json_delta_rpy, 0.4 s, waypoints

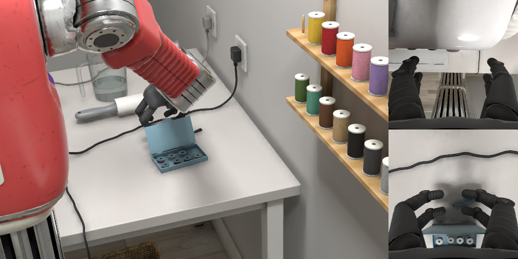R 628 -423 52, 31 5 -95, 14 -99 0, 30, tips 18 -23 131, 18 23 131, -18 23 130, -18 -23 131. L 472 -6 244, 0 0 -100, 0 -100 0, 126, tips 18 74 147, 18 -74 147, -18 -74 147, -18 74 147. Camera -876 -155 878, 85 -20 -49, -27 -96 -6

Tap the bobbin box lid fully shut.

{"right": {"position": {"x": -65.8, "y": -9.1, "z": 17.7}, "rotation": {"roll": -0.3, "pitch": 0.5, "yaw": -0.1}, "thumb": {"thumb_x": 0.0, "thumb_y": -0.5, "thumb_z": 0.2}, "index": {"index_x": 0.0, "index_y": 0.1, "index_z": -0.4}, "middle": {"middle_x": 0.0, "middle_y": 0.1, "middle_z": -0.1}, "ring": {"ring_x": 0.0, "ring_y": 0.5, "ring_z": 0.1}}, "left": {"position": {"x": -0.5, "y": -0.1, "z": 0.2}}}
